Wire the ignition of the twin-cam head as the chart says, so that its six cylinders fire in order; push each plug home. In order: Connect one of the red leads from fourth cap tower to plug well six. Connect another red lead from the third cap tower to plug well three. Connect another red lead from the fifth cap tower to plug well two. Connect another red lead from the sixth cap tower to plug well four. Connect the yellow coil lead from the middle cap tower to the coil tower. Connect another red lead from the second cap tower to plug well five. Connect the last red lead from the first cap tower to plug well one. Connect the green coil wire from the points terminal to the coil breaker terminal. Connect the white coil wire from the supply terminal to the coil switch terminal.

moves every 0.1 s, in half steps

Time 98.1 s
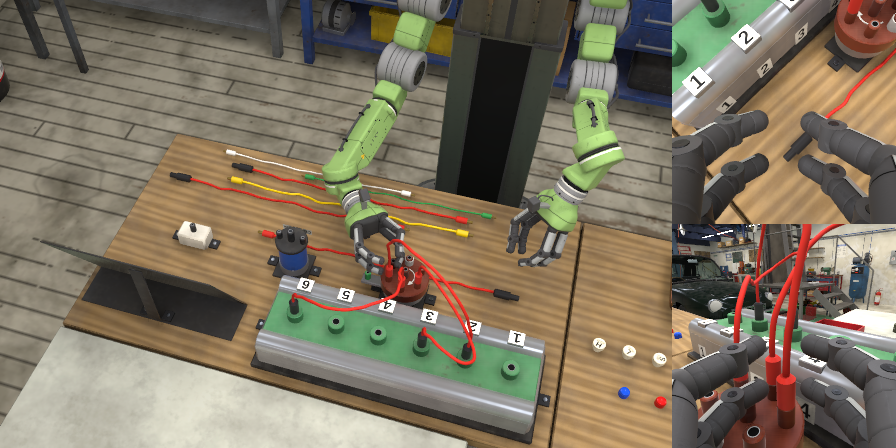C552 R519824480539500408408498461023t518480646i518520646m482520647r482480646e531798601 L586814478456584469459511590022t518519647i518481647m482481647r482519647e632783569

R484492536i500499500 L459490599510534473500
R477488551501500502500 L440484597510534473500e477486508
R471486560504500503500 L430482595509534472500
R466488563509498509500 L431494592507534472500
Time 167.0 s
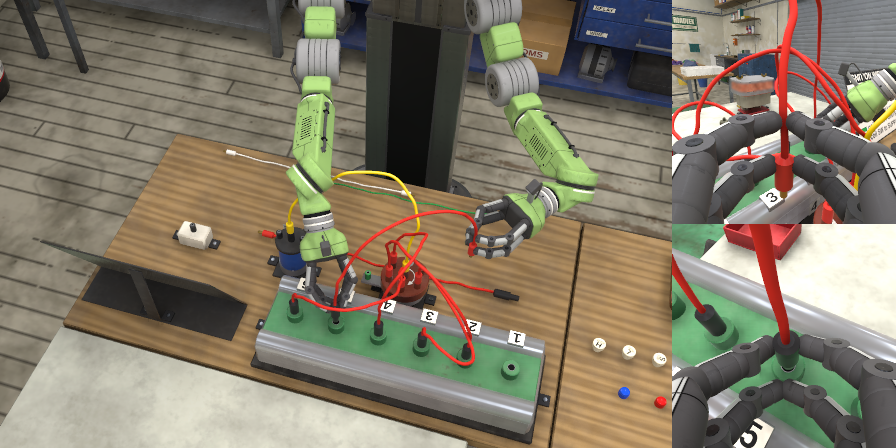C552 R491821452518570431402503478012t518488647i518516646m482504645r482494645e484769573 L560792469416500446446500584002t519509645i518491645m482489646r482513646e591790577

R500510504i502466481
R499508503i502466481 L499498503
R499508503i502466481
R499510503i502466481
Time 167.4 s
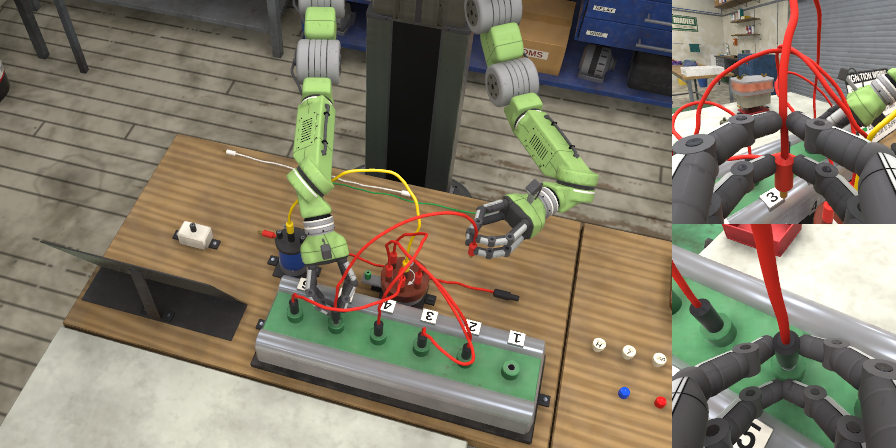C552 R491823452518570431402503478012t518488647i518516646m482504645r482494645e484769573 L560792469416500446446500584002t519509645i518491645m482489646r482513646e591790577

R500510504i502466481
Ri502466482
Rt500527485i502461476m500466475r500535476
Rt500531480i501456469m500461468r500539469
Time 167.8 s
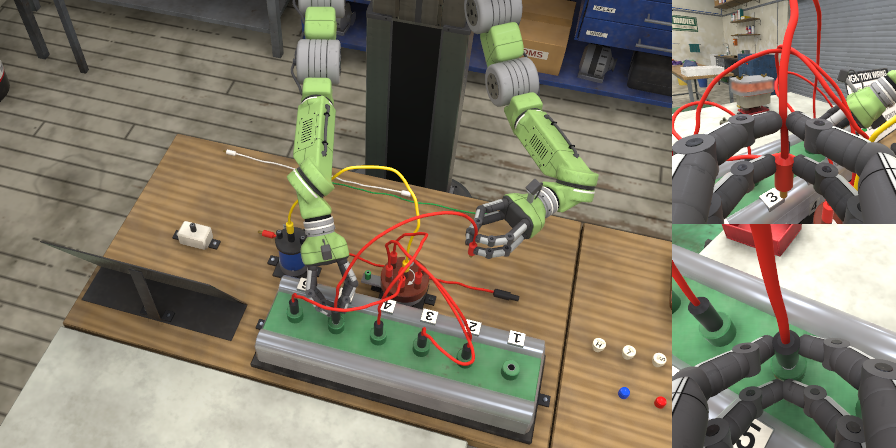C552 R492823452518570430402503478011t518489647i518516646m482504645r482494645e484769573 L560792469416500446446500584002t519509645i518490645m482489646r482513646e591790577

Rt500535476i501452463m500457461r500544462
Rt500539472i501448457m500454455r500547456
R499508507t500543466i501444447m500450444r500551446
R499514512t500542466i501444447
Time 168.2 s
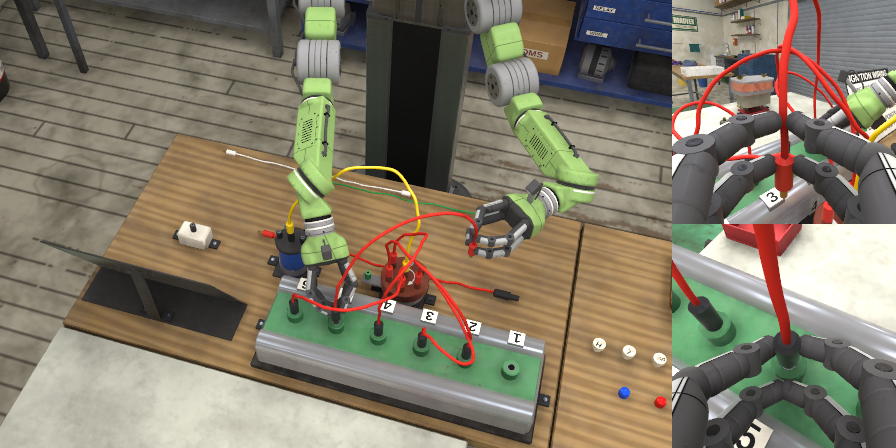C552 R492823452518569430402503478011t518489646i518516645m482503645r482495645e484770573 L560792469416500446446500584002t519509645i518490645m482489646r482513646e591790577

R497518512t500524486i501464479m500467477r500532478
Rt500499500i500499500m500499500r500500501
Rt500499500i500500501m500501500r500499500
Rt500499500i500501500m500501500r500499500
